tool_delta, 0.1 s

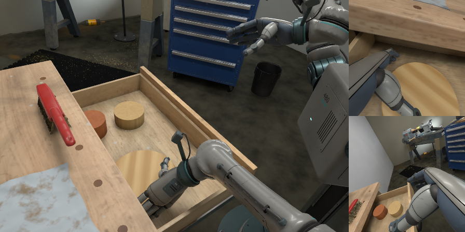R 191 261 628, -86 48 -20, -23 0 97, 93, tips 15 -10 122, 21 103 119, 4 105 123, -13 105 119, -28 101 98. L -38 571 381, -45 69 57, 57 -27 77, 93, tips 15 37 105, 21 -130 99, 4 -132 103, -13 -132 100, -32 -124 77. Camera 621, 5 65 76, 100 -7 0

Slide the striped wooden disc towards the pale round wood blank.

R500500500 L512490504494508494500t500500499i500500500m500500500r500500500l500500500
